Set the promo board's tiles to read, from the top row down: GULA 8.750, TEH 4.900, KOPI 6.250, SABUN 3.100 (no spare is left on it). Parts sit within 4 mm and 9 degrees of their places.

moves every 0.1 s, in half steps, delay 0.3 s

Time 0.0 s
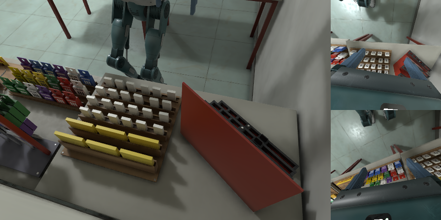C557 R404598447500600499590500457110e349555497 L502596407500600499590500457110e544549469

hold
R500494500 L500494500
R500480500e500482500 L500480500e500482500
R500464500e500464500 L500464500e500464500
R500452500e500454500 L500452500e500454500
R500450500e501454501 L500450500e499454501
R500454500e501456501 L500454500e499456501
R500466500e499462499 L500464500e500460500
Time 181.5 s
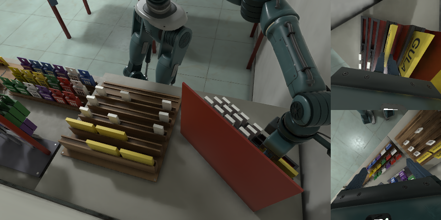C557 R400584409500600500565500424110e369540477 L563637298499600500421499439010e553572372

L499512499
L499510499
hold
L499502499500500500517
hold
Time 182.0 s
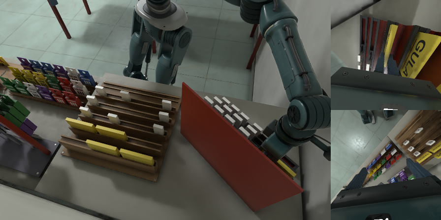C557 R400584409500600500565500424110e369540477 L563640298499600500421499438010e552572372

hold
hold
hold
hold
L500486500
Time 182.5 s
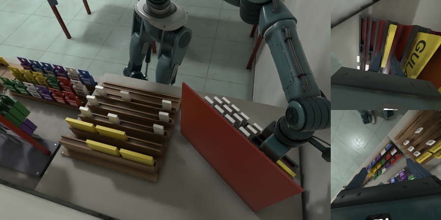C557 R400584409500600500565500424110e369540477 L563641298500600500421499438027e552573371

L496472504
L481462523
L463458545500500500507e554482551
L447458565
L436462577501498501500
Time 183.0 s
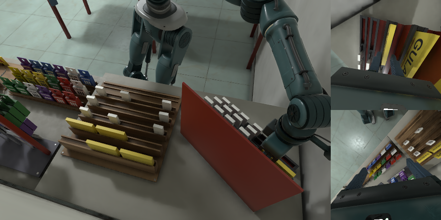C557 R400584409500600500565500424110e369540477 L562638298500600500421499438027e553572372

L432464584501496501500
L431466586501494501500
L426470584501490501500
L422472583501486501500e521494539
L419476580501484501500e517498532
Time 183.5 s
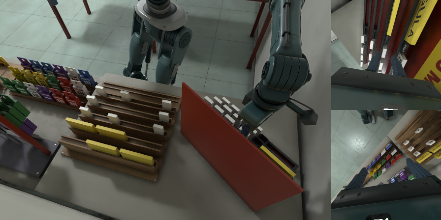C557 R400584409500600500565500424110e369540477 L549627315500600499422499437034e567566388

L415480576501480501500e509496520
L410488572503478500500e500498500
L406494565504478501500e495502487
L398502553503476503500e483508465
L394512537501476501500
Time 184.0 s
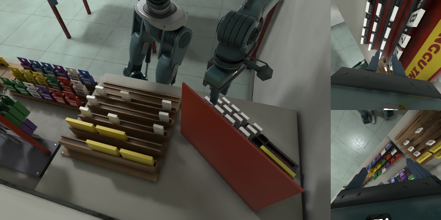C557 R400584409500600500565500424110e369540477 L529620336500600498431499428034e573564398

L390518512500476500500
L389524492501476499500
L392526472501476501500
L396528462501478501500
L401528454500480500500
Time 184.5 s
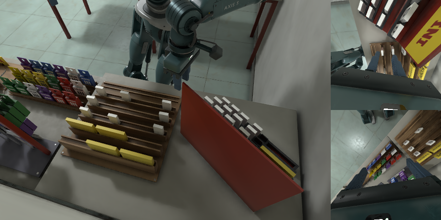C557 R400584409500600500565500424110e369540477 L502621348500600499447499415034e566566387

L404528448500482500500
L405528444499484501500
L408530441499488501500
L409532436497492500500
L409532436
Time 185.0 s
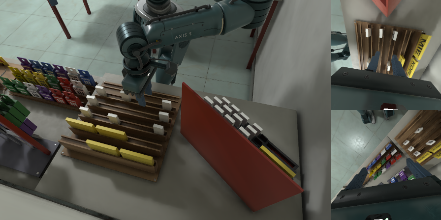C557 R400584409500600499565500424110e369540477 L475628338500600501465501406034e544574366

L410532438500498500500e393520474
L413532438e389514481
L422530443
L435530453
L459526467
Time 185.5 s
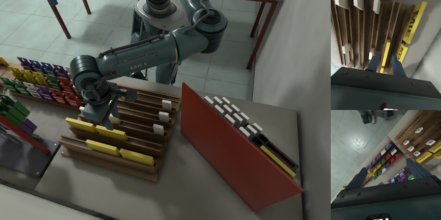C557 R400584409500600499565500424110e369540477 L450637322500600501472501404034e517582356

L480520481
L493512490
L498504496497500500500
L501500499
hold
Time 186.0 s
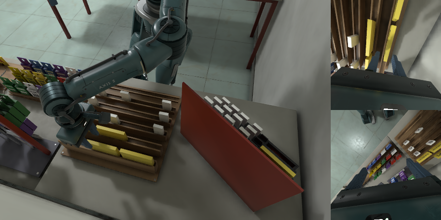C557 R400584409500600499565500424110e369540477 L436644312500600501472501404034e497585355

hold
hold
L501506499
L503516500
L503524500
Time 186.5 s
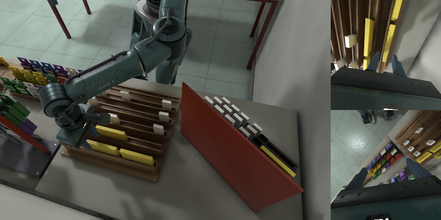C557 R400584409500600500565500424110e369540477 L435644312500600500472500404034e497585355

L501526499
L500522500
L500516500
hold
hold
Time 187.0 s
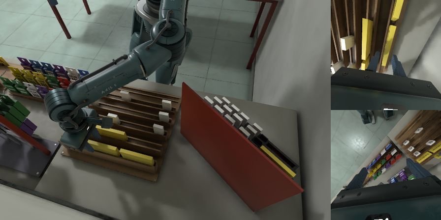C557 R400584409500600500565500424110e369540477 L436649312500600500472500404034e496587355

hold
L501500501500500500466
hold
L500500500
hold
hold
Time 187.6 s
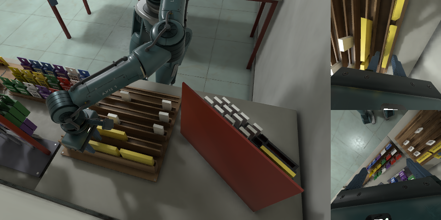C557 R400584409500600500565500424110e369540477 L436651312500600500472500404031e496588355

hold
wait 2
L500486500
L501468501
L504438504
L512414511
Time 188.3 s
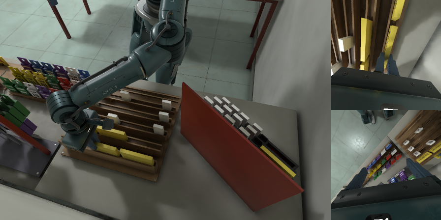C557 R400584409500600500565500424110e369540477 L436651312500600500472500404010e496588355

L526404525
L544408538e566460496
L558420552501502501500
L568432562503504500500
L573446568501506499500
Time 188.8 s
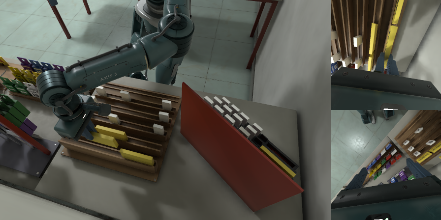C557 R400584409500600500565500424110e369540477 L439634314500600500472500404010e502582354

L576458571501508499500
L582468574503512500500
L584472577503514500500
L587478574503514500500
L590482568503516500500
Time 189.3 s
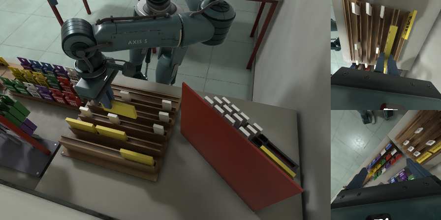C557 R400584409500600500565500424110e369540477 L456617330500600499468499405010e525575357

L595484559503518500500
L602486549501520499500
L609492533501520499500
L612498518501520499500e582490591
L610504497503520500500
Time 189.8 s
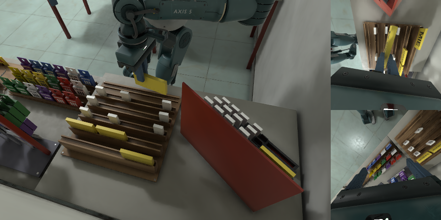C557 R400584409500600500565500424110e369540477 L480611348500600500455499411010e550571370

L608508478501520501500
L605514461500520500500
L600518449499520499500
L594520438499518499500
L590522431499518499500e503506506
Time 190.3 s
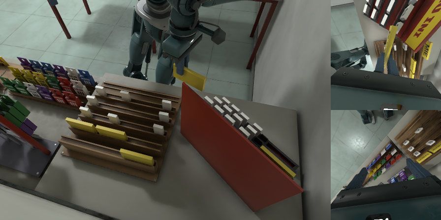C557 R400584409500600500565500424110e369540477 L508611351499600501440500420010e570568392

L587522428499516499500
L587522428499516499500
L588520429499514499500
L588520429499512499500
L590520431499508499500
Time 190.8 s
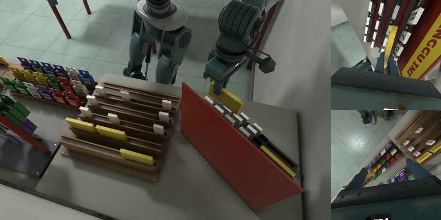C557 R400584409500600499565500424110e369540477 L533616335499600500427500431010e573568398

L590520433499506499500
L589524438
L584534442
L567560455
L547584467
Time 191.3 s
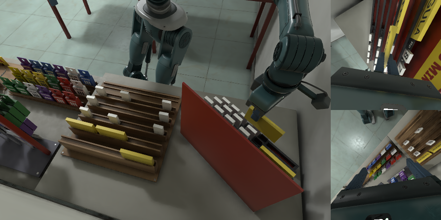C557 R400584409500600499565500424110e369540477 L557622317500600501421500438010e569568391

L528590479
L514582488
L504558496
L501536499
L500516500
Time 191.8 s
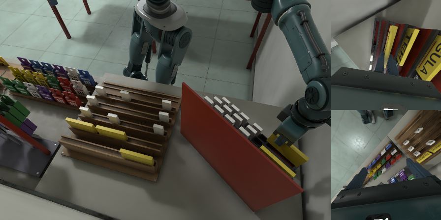C557 R400584409500600499565500424110e369540477 L573639307500600500421500439010e561571379

hold
hold
hold
L497502500
L496506499
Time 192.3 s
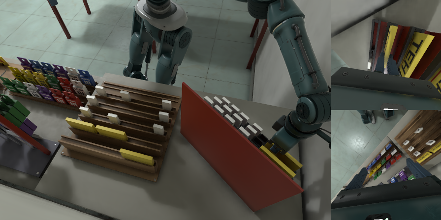C557 R400584409500600500565500424110e369540477 L574648306500600500421500439010e558572376

L496510499
L499510499
L500510500
L501512501
L500512500
L499512499
